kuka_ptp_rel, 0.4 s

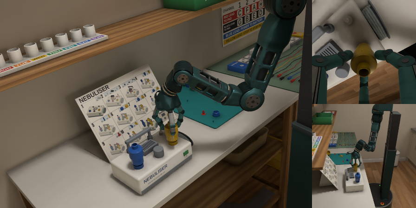R joints -63 13 114 -17 -91 -159, 291 346 150, 0 -1 -100, -81 -59 0, 48, tips 0 -33 152, 28 16 153, -27 16 152. Torso joints 761. Base. Camera -642 886 827, 78 -41 -47, -52 -84 -13

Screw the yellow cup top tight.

PTP_REL {A1 0.67, A2 -0.39, A3 0.47, A4 2.69, A5 0.97, A6 -3.35}
GRIP(31.0)
SET_thumb({thumb_x 0.0, thumb_y 7.2, thumb_z -1.9})
SET_index({index_x -10.2, index_y -6.0, index_z -4.1})
SET_middle({middle_x 9.4, middle_y -4.6, middle_z -3.6})
